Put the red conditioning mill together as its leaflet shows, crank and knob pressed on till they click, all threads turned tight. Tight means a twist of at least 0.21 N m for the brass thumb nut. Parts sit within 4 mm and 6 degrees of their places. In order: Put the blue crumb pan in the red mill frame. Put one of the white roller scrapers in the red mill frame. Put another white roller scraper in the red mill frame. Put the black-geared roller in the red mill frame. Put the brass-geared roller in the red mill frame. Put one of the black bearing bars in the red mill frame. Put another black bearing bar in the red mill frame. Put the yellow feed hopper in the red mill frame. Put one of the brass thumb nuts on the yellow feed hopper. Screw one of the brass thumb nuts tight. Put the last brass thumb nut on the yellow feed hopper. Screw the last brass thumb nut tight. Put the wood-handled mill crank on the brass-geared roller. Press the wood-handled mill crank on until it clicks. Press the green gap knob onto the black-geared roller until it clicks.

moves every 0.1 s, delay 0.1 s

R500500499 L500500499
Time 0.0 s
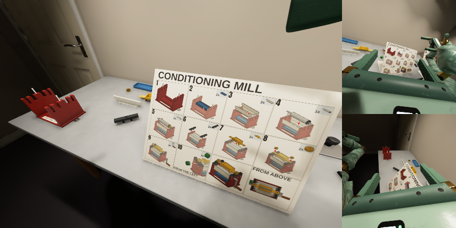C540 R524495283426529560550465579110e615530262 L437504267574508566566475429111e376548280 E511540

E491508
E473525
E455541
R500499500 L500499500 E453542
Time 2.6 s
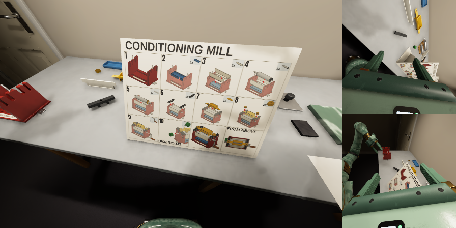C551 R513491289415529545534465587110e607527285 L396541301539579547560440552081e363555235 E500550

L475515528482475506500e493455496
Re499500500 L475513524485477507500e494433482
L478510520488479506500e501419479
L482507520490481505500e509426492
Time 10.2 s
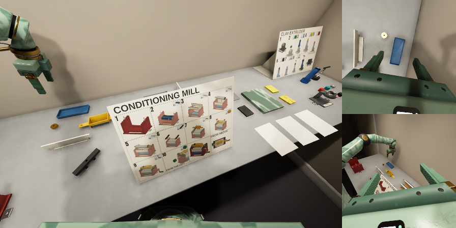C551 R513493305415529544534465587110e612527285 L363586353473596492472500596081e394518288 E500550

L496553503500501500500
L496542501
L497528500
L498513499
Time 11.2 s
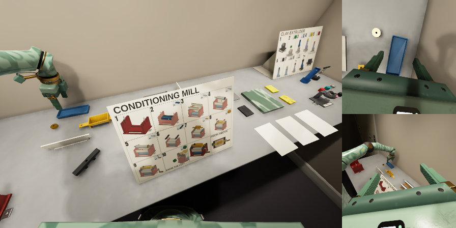C551 R513493305415529544534465587110e612527285 L362605353473596492472500596081e394529291 E500550

L489490494500504499500
L481484489499508499500
L474480483499511498500
L470477477499515497500
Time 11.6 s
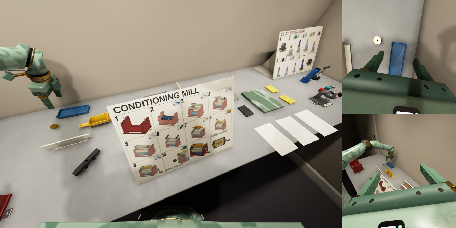C551 R513493305415529544534465587110e612527285 L354599349475597494483501599081e389525286 E500550

L468477472499518496500
L468479466499522494500
L471484462500525492500
L478492459501529491500
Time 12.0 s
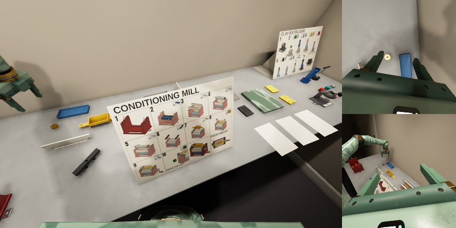C551 R513493305415529544534465587110e612527285 L342591336483599501515501599081e376519270 E500550

L488501460503532490500
L500509464506536489500
L513516472509540488500
L527520481513543489500e484529456
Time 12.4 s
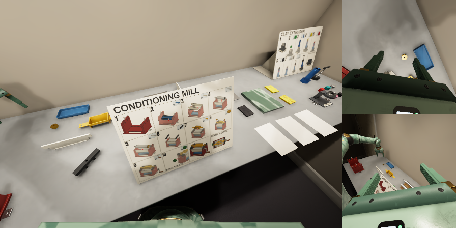C550 R513493305415529544534465587110e612527285 L341594321503599514562487578081e365525247 E500550

L541521492517545490500e488538463
L555519503521547491500e492547471
L565513512525547492500e499551481
L573504519528546494500e502551491
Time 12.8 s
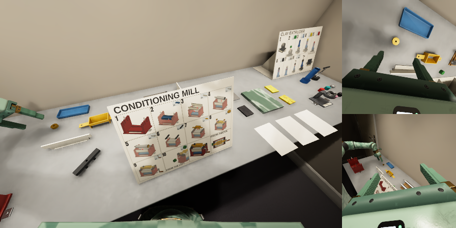C550 R513493305415529544534465587110e612527285 L363602322532589531591462515081e361543234 E500550

L578494524531544496500e506549500
L577487524533541498500e510548506
L574479523533537499500e513544512
L568475519531532499500e513536516
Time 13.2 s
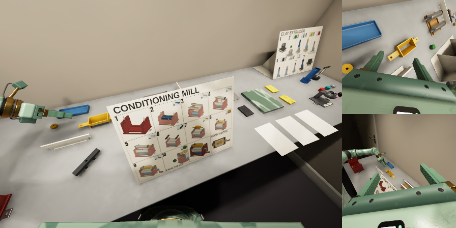C550 R513493305415529544534465587110e612527285 L396597332558570542577470444081e365563237 E500550

L559474515528526500500e512527516
L548476511524521500500e511521515
L535479507518515500500e510516512
L523486503512510500500
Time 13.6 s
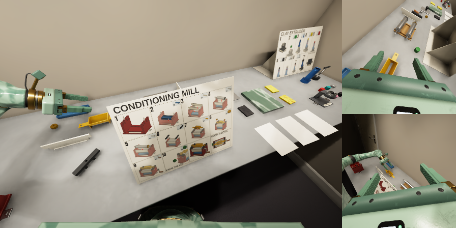C551 R513493305415529544534465587110e612527285 L417587337572555543554495416081e370572243 E500550

L511493501506505500500
hold
L500499500
hold
hold
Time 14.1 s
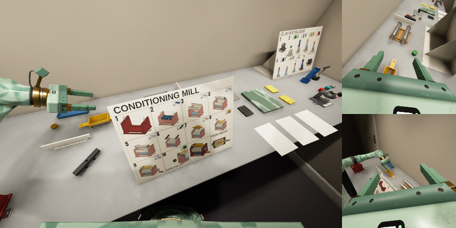C551 R513493305415529544534465587110e612527285 L420585337573553542550500413081e371573244 E500550

L497499499499496499500
L494498498498492499500
L488495497495485498500
L483493496492478496500
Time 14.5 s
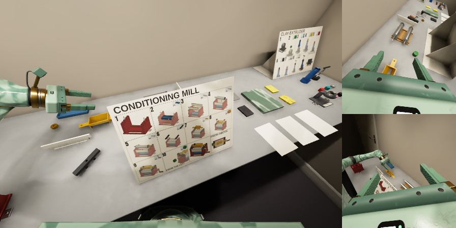C551 R513493305415529544534465587110e612527285 L417584337569554549560495420081e369573240 E500550

L480493495491473495500e496498476
L478493494490471495500e497500478
L476494495489470495500e498499483
L476496497489469495500
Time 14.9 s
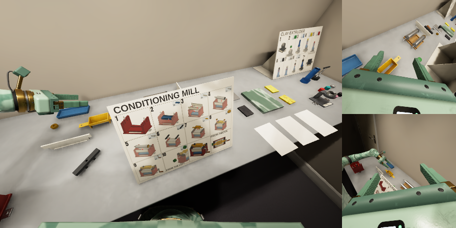C551 R513493305415529544534465587110e612527285 L408581335549558565586481453081e368572231 E500550

L476498500489469496500
L477501502489469496500
L477504505489468495500
L478506507489468495500
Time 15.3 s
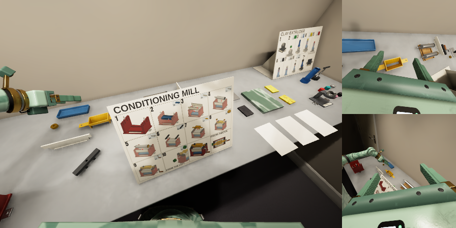C551 R513493305415529544534465587110e612527285 L398582336521567571596471500081e366568231 E500550

L478508509489469495500e495482519
L477509510489469495500e497485523
L477510510489468495500e501491529
L478511510489468495500
